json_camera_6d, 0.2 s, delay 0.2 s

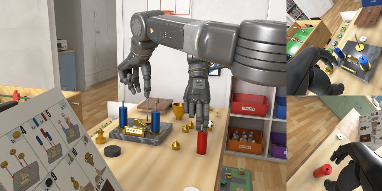R 178 85 797, 1 97 25, -20 25 -95, 46, tips 15 16 124, 24 77 125, 6 77 125, -10 40 66, -21 39 60. L -7 -13 789, 12 94 32, 53 21 -82, 44, tips 15 -17 124, 24 -77 125, 6 -76 126, -10 -40 66, -22 -39 59. Base. Camera 1125, 0 -97 -25
{"right": {"position": [0.178, 0.085, 0.797], "rotation": [0.979, 0.045, -0.198, -0.203, 0.250, -0.947], "gripper": 0.046, "thumb": [0.015, 0.016, 0.124], "index": [0.024, 0.077, 0.125], "middle": [0.006, 0.077, 0.125], "ring": [-0.010, 0.040, 0.066], "little": [-0.021, 0.039, 0.060]}, "left": {"position": [-0.007, -0.013, 0.789], "rotation": [0.839, -0.266, 0.474, 0.531, 0.215, -0.820], "gripper": 0.044, "thumb": [0.015, -0.017, 0.124], "index": [0.024, -0.077, 0.125], "middle": [0.006, -0.076, 0.126], "ring": [-0.010, -0.040, 0.066], "little": [-0.022, -0.039, 0.059]}, "base": [0.000, 0.000, 0.000]}

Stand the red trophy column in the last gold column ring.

{"right": {"position": [0.183, 0.096, 0.792], "rotation": [0.983, 0.039, -0.181, -0.185, 0.248, -0.951], "gripper": 0.046, "thumb": [0.016, 0.017, 0.124], "index": [0.024, 0.077, 0.125], "middle": [0.006, 0.077, 0.125], "ring": [-0.010, 0.040, 0.066], "little": [-0.021, 0.039, 0.060]}, "left": {"position": [-0.006, -0.014, 0.790], "rotation": [0.839, -0.266, 0.474, 0.531, 0.215, -0.819], "gripper": 0.045, "thumb": [0.015, -0.017, 0.124], "index": [0.024, -0.076, 0.125], "middle": [0.006, -0.076, 0.126], "ring": [-0.010, -0.040, 0.066], "little": [-0.022, -0.040, 0.060]}, "base": [0.000, 0.000, 0.000]}
